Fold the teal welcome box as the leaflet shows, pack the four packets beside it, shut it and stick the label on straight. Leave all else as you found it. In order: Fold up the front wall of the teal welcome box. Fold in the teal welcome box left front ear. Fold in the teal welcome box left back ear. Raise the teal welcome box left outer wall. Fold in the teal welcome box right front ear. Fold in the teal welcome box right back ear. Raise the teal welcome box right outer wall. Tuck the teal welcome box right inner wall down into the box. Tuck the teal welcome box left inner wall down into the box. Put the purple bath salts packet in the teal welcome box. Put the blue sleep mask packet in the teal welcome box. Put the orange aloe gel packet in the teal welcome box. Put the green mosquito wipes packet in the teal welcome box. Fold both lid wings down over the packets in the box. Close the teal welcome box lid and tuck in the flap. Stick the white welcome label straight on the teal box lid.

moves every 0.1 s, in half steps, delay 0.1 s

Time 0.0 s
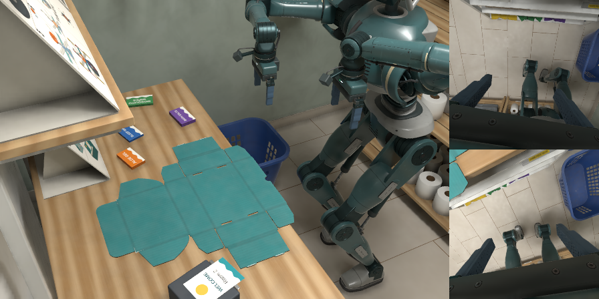C540 R528713586500600499474501597110e526670660 L581697532500600500474500596110e637630482

hold
B501502501
B502506503
B504512507
B505518510
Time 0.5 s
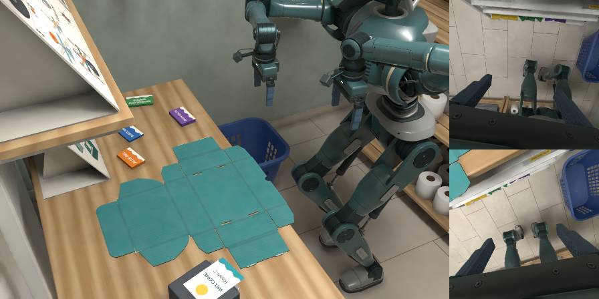C540 R528713584500600499474501596110e526670659 L581697530500600500473500596110e637630481

B507523513
B508527516
B509531517
B510534519
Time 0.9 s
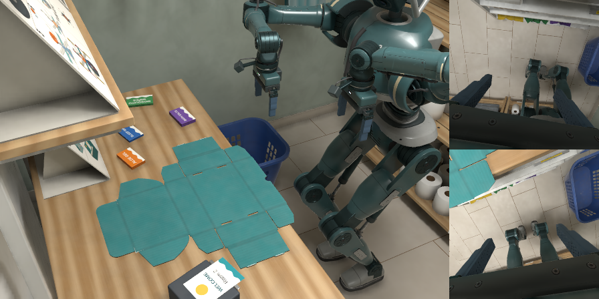C540 R529713568500600499470501595110e524670645 L584697516500600500469500595110e642630471

B511535520
B511534519
B510533519
B509532518
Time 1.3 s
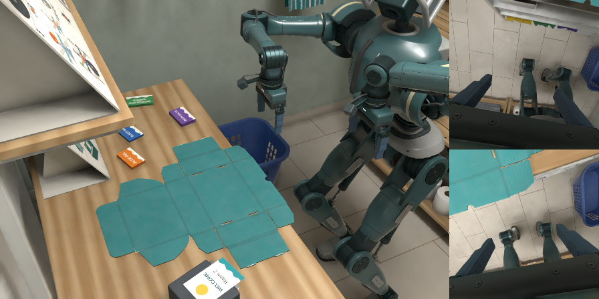C540 R530713546500600499464501593110e521670622 L589697497500600500463500593110e649630456

B508529516
B508525514
B507520512
B505515509
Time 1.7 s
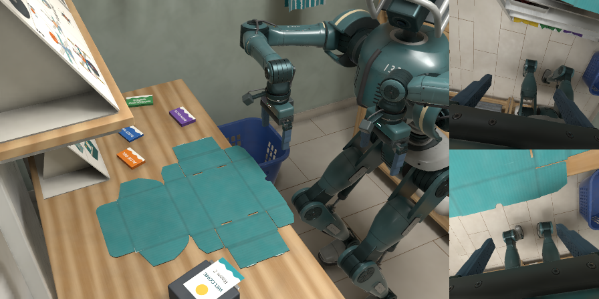C540 R533713528500600499459501591110e520670603 L594697482500600500459500591110e656630443

B503510506
hold
hold
hold
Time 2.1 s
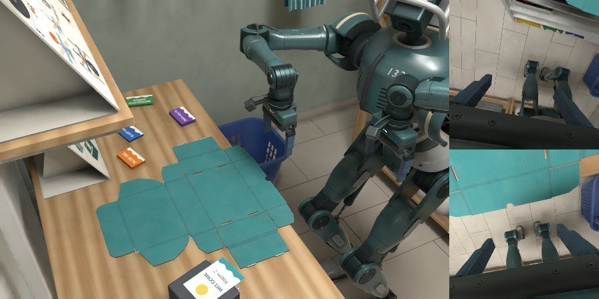C540 R534713523500600499458501591110e520670596 L595697478500600500457500590110e659631439

hold
L498500496501498502500
L495498491502496504500
L493496486503492505500e514508497
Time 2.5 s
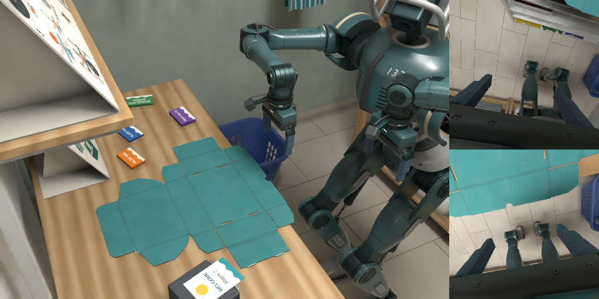C540 R534713523500600499458501591110e520670596 L595697478499600500456499590110e659631439

L492496480504490507500e520510499
L490496476505486509500e525518496
L487494471505484513500e529524496
L484494465506482515500e532530492
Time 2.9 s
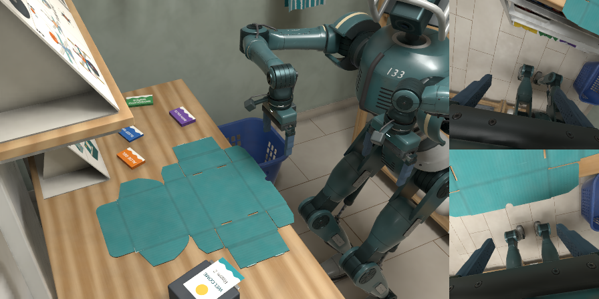C540 R534713523500600499458501591110e520670596 L593696473493600503448493585110e664634438

L484496461507480514500e531534490
L482498457510478515500e532538492
L480498454511478517500e533546489
L480502454512478519500e530552489
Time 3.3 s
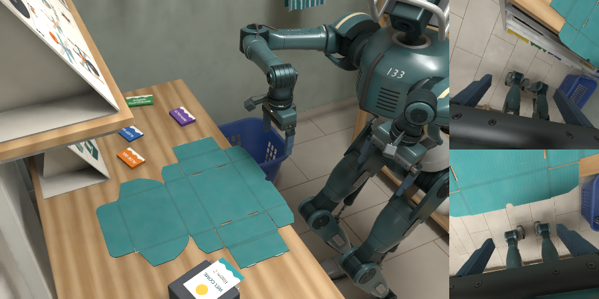C540 R534713523500600499458501591110e520670596 L589694464480598508437481575110e671642436

L478508453514478518500e525558487
L477512456514480518500e519562488
L473516458516480517500e510568485
L467522463516482514500e502568483
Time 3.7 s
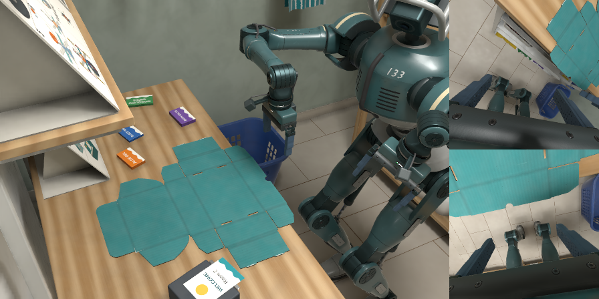C540 R534713523500600499458501591110e520671596 L584696453464592514430464561110e677655433

L461528469516486514500e489568483
L457532478514488513500e482568482
L450534486513492511500e473570483
L442536497514496509500
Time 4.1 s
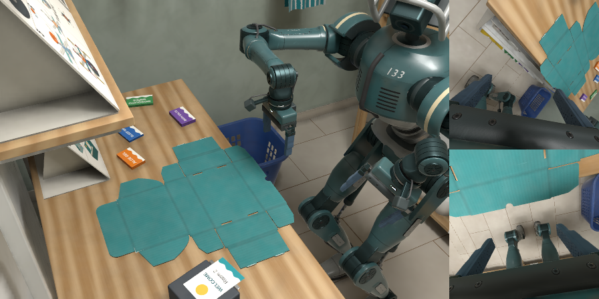C540 R534713523500600499458501591110e520670596 L575703447453586521428449548110e675670430

L436540507511498508500e450552483
L431538516507500505500e450518486
L424534522503504505500e436522486
L422534532500508504500e426526489
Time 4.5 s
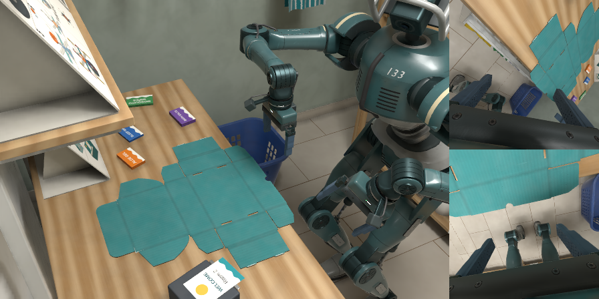C540 R534713523500600499458501591110e520671596 L561711448449581527431442543110e663683426

L426530536496508502500e424516493
L430524539492510502500e423504495
L433522540487512500500e420494499
L436520538484512499500e424486502
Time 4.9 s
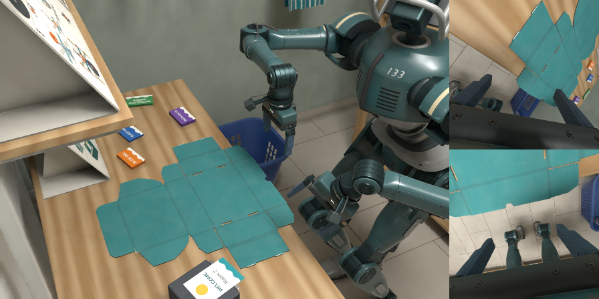C540 R534713523500600499458501591110e520670596 L545718456450582528435443550110e645687424

L440516536482510500500e426476505
L446512531479510502500e434470508
L450508524476512501500e438466510
L455506517476510501500e443464512
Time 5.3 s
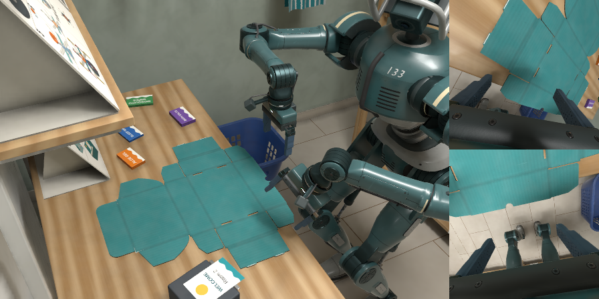C540 R534713523500600499458501591110e520670596 L531721464452585520440451564110e628682426

L461504512474508502500e448460514
Re500502500 L464500505474506502500e454458515
L469496501476506501500e461462516
L474496498478506500500e466462518
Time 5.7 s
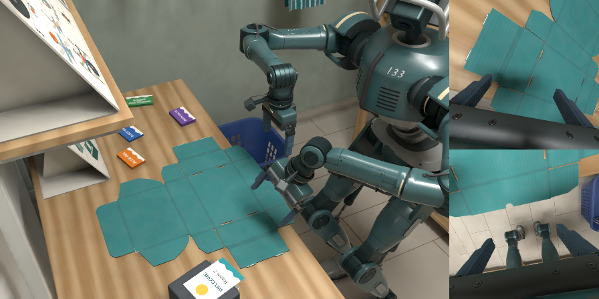C540 R534713523500600499458501591110e520670596 L523722466452588506445464575110e616674429

Re499498498 L477496494480504501500e474462516
L481494494483504502500e478470514
L486494494486502503500e483476511
L488496495489502501500e487484509
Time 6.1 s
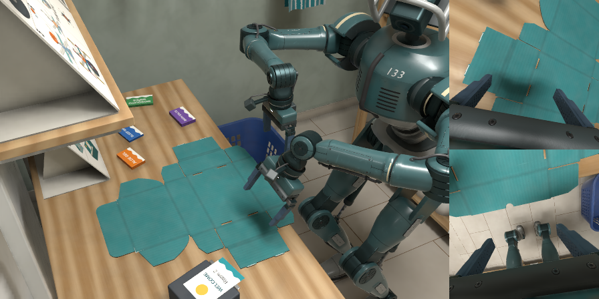C540 R534713523500600499458501591110e520670596 L518721466451587495448475582110e610666432

L491494496494502501500
L496498497496500500500
L500500500498500501500
hold
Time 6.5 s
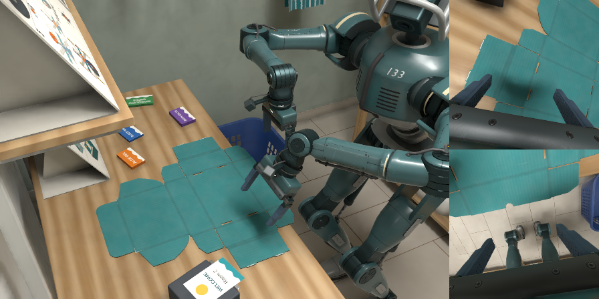C540 R534713523500600499458501591110e520670596 L516720465451587491448479583110e608664434

hold
L500500500
hold
hold
L501500497
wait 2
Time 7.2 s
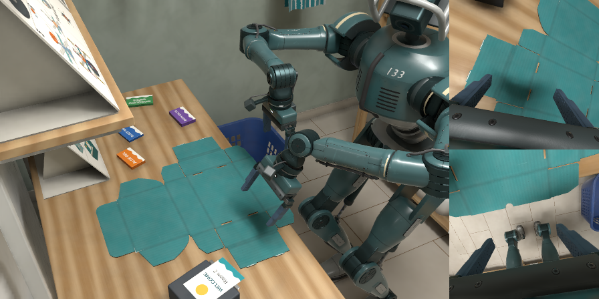C540 R534713523500600499458501591110e520670596 L516720464451587492449479583110e608664434

hold
R454518511489504510460 L499518503500500500460
R406536523481510519460 L499536503500500500460
R391542528478512523460 L499544503500500500460
R391542525476510524460 L501540502
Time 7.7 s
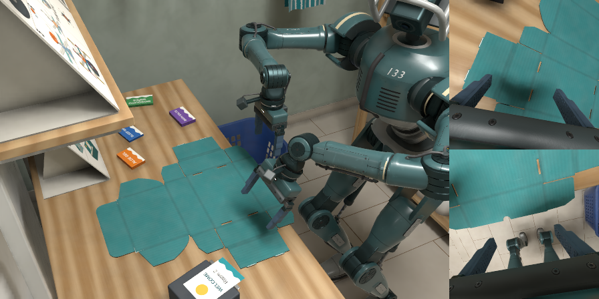C540 R524717525493599492461504592098e519673604 L516724465451587492449479583110e608666434

R391542525476510524460 L501528502
R390540526477512526460 L498514501500500500460
R388540527475512526460 L500508500499500498460
R396538525476510524460 L500506500500500500460
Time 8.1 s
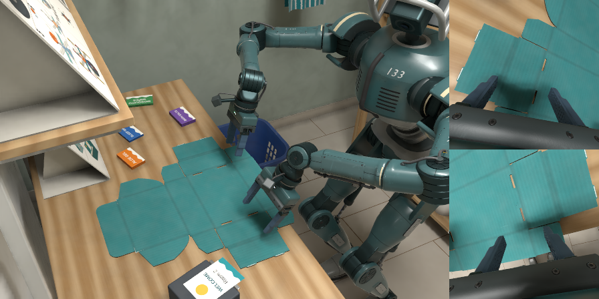C540 R499726531473593477468514594062e520679619 L516730465451587492448479583086e607668434

R435524518485506515460 L500504500500500500460
R479508507496502505460 L500502500500500500460
R497498499499500503464 L500500500500500500460
L500500500500500500460
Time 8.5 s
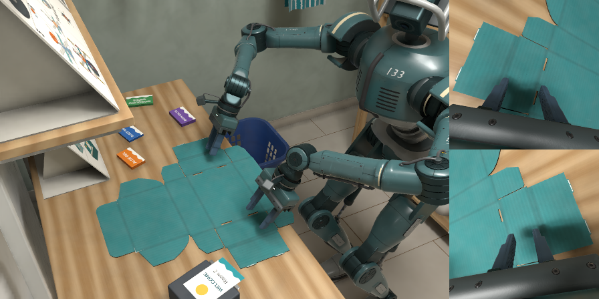C540 R485731535462587468470521593026e522684626 L516731465451587491448479583050e607669434

L500500500500500500460
hold
hold
R501500497
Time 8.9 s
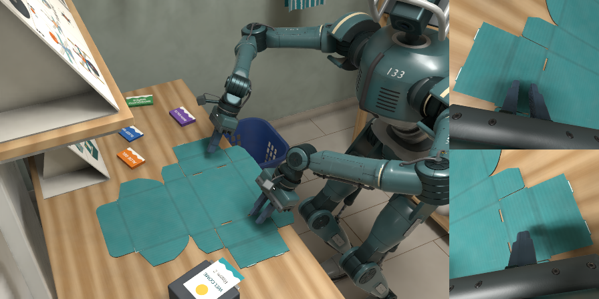C540 R485731535461586468470521593000e522683626 L516732465451587491448479583014e606669434

hold
R501500497
hold
hold
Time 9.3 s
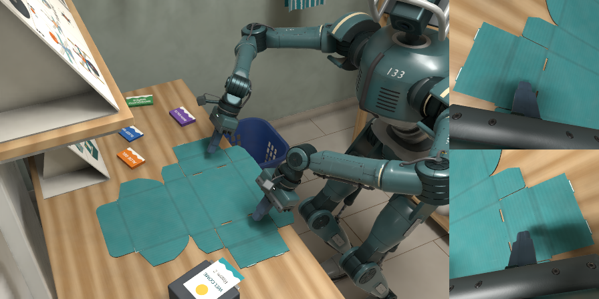C540 R485731535461586468470521593000e522684625 L516732465451587491448479583000e607669434

hold
R500522500 L500522496
R499540498 L499542494
R499536498 L498540496
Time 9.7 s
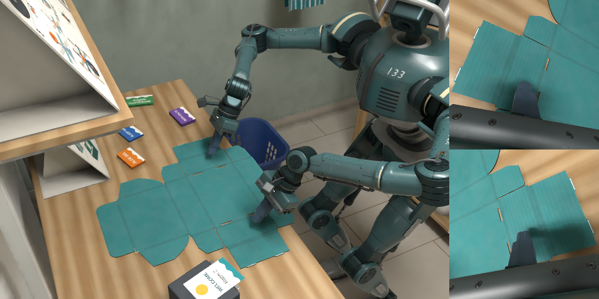C540 R485735535461587468470521593000e522684625 L516735465451587491448479583000e606670434

R500520500 L499522498
R501514502 L500512500
R505514502 L504512500
R523512510 L523512508
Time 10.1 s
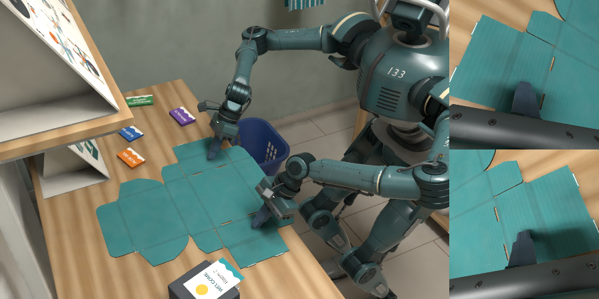C540 R485737534460586467470521593000e523686625 L516738464450586491448479583000e606672434

R544512520 L546512519e519496490
R560512527 L564512527e530494484
R565512529 L569512529
R562512528 L567514528
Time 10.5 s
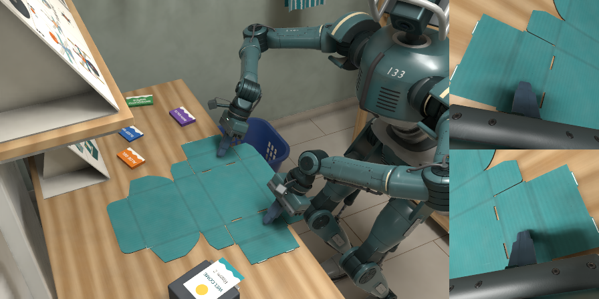C540 R494737538460586467470521593000e524686630 L525738468449586491449479583000e610671432

R553512524 L556512525
R533512515502500495500 L535512515
L517512507
R506512503
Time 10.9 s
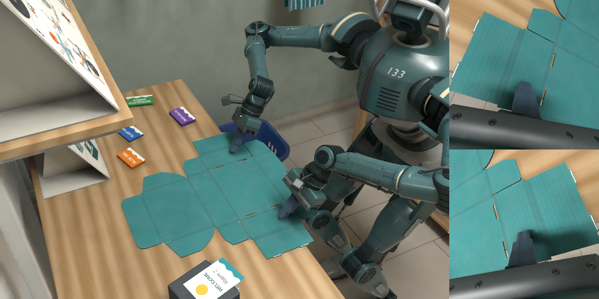C540 R502737542460586467470522593000e526686635 L534738472449586490449479583000e615671429

hold
L505512502
hold
R505508502503500496540 L504506500503500496500
R512488493504500500540 L499472494506498499500
R523466483505498504540 L492436480515494503500
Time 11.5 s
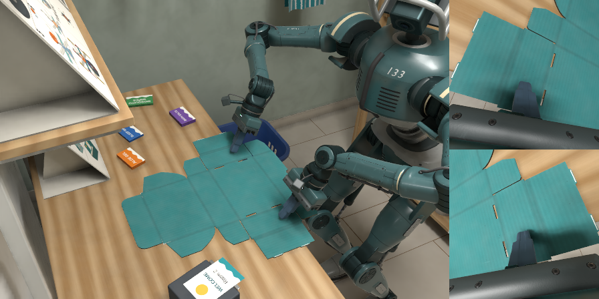C540 R502737542461586467470522593000e526686635 L535738472450586491449478583000e616671429

R531458473505496509540 L473432453534486514500
R539468466505496513540 L457452428552478522500
R548484454507494517535e481490433 L448468414561476526500
R554496449508494519500 L443470417562476528500
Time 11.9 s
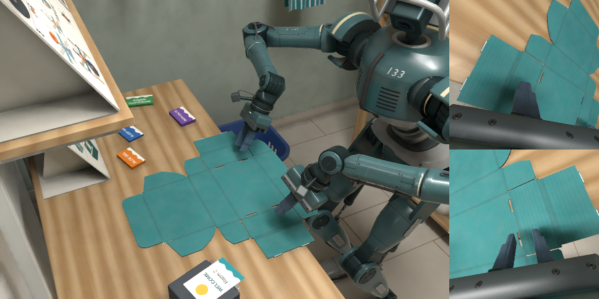C540 R510730535455584470466515593039e522684623 L528724460440579510443449565000e630672425

R557500450508494519500 L435476428564478523500
R554502451508494519500 L425486440567484519500
R540508461507494514500 L416500461565490516500
R529512473505496509500 L414508475562496510500
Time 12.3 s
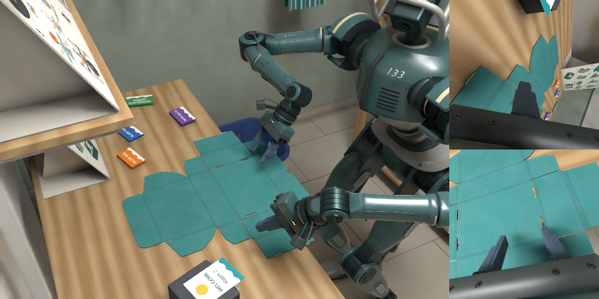C540 R521730525445579472461505592060e520684609 L515720445426560531447420528000e629680425

R518514484503498505500 L423510486554500508500
R510516493 L440508493542500507500
R505516497501500502500 L450506495537500506500
R504516498 L452506494534500505500
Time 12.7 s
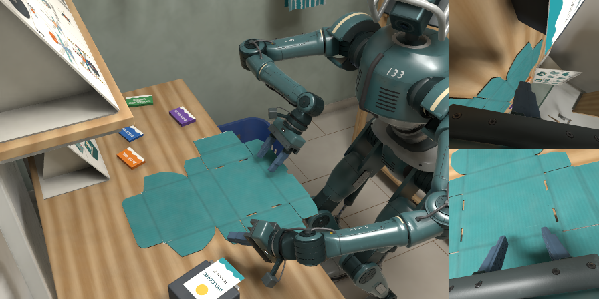C540 R526733521442577474459500591060e520686601 L499722440422538549453412492000e613694433

R501518497 L458508493529500503500
R500518500 L475504495517500502500
R501518502
R500520500
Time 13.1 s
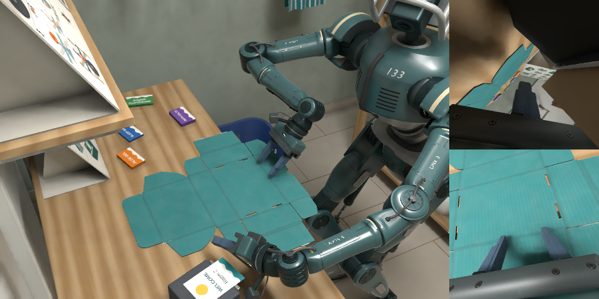C540 R526736521442577474459500591060e520688600 L491723439421524556455414474000e599698443

R500522500500498500500
R499522498
R497520499 L496502505
R497512499 L481504524
